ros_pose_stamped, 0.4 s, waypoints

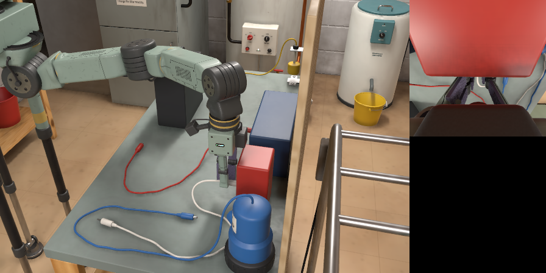R 859 -202 62, 1 1 -100, 1 -100 -1, 12. Base. Camera 1033 -943 694, -24 79 -56, 96 27 -2
pose: {position: {x: 0.8586, y: -0.2019, z: 0.0622}, orientation: {x: -1.000, y: -0.005, z: -0.007, w: 0.003}}
gripper: {position: 0.0119}
base: {forward: 0.0000, left: 0.0000, turn_left: 0.000}

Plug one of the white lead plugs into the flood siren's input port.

pose: {position: {x: 0.8663, y: -0.2015, z: 0.0630}, orientation: {x: -1.000, y: -0.005, z: -0.019, w: 0.001}}
gripper: {position: 0.0000}
base: {forward: 0.0002, left: 0.0000, turn_left: 0.000}
